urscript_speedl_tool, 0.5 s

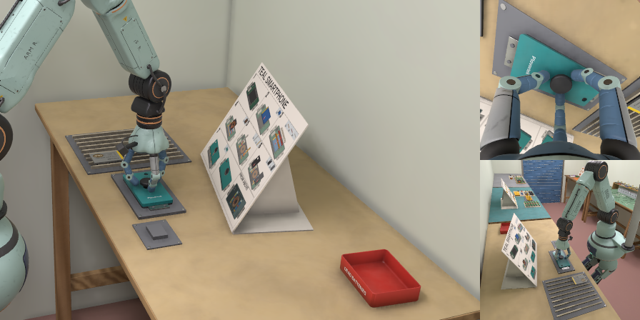R -160 872 1724, 0 100 0, -39 0 92, 40, tips 0 -27 146, 25 14 146, -24 14 146. Base. Camera 907, 3 42 91, 100 -7 0

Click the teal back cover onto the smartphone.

speedl(in_tool([0.000, 0.000, -0.024, 0.00, 0.00, 0.00]), a=5)
rq_move(164)
set_thumb([0.000, 0.000, 0.002])
set_index([-0.001, 0.001, 0.002])
set_middle([0.000, 0.001, 0.002])
set_base([0.000, 0.000, 0.000])
